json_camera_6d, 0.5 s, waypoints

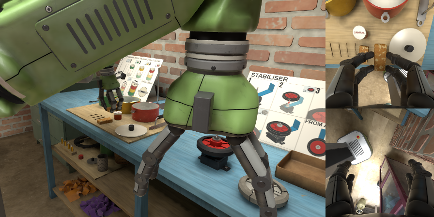R 48 101 277, -2 94 34, 94 14 -33, 126, tips 18 -74 147, 18 74 147, -18 74 147, -18 -74 147. L -220 -4 995, 5 92 39, 72 24 -65, 25, tips 18 21 146, 18 -20 146, -18 -20 145, -18 21 146. Base. Camera 396, 4 -95 -29
{"right": {"position": [0.048, 0.101, 0.277], "rotation": [0.353, -0.307, 0.884, 0.935, 0.137, -0.326], "gripper": 0.126, "thumb": [0.018, -0.074, 0.147], "index": [0.018, 0.074, 0.147], "middle": [-0.018, 0.074, 0.147], "ring": [-0.018, -0.074, 0.147]}, "left": {"position": [-0.220, -0.004, 0.995], "rotation": [0.695, -0.315, 0.646, 0.717, 0.239, -0.655], "gripper": 0.025, "thumb": [0.018, 0.021, 0.146], "index": [0.018, -0.020, 0.146], "middle": [-0.018, -0.020, 0.145], "ring": [-0.018, 0.021, 0.146]}, "base": [0.000, 0.000, 0.000]}

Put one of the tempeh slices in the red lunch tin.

{"right": {"position": [0.048, 0.101, 0.278], "rotation": [0.353, -0.307, 0.884, 0.935, 0.138, -0.326], "gripper": 0.126, "thumb": [0.018, -0.074, 0.147], "index": [0.018, 0.074, 0.147], "middle": [-0.018, 0.074, 0.147], "ring": [-0.018, -0.074, 0.147]}, "left": {"position": [-0.140, -0.040, 1.062], "rotation": [0.695, -0.313, 0.647, 0.717, 0.238, -0.656], "gripper": 0.010, "thumb": [0.018, 0.019, 0.146], "index": [0.018, -0.017, 0.145], "middle": [-0.018, -0.016, 0.144], "ring": [-0.018, 0.016, 0.145]}, "base": [0.000, 0.000, 0.000]}
